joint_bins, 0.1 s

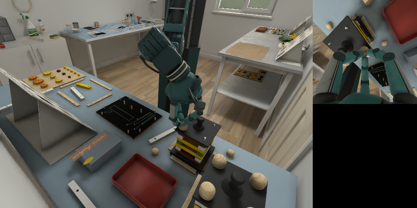R joints 2 26 87 49 -108 108, 507 80 167, -4 11 -99, -2 -99 -11, 9, tips 0 -12 150, 13 7 153, -10 6 151. Torso joints 798. Base. Camera 900 75 501, -80 -16 -58, -23 97 3

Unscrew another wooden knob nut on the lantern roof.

126 120 142 112 148 164 27 128 128 128 128 128 128 127 129 128 128 128 128 128
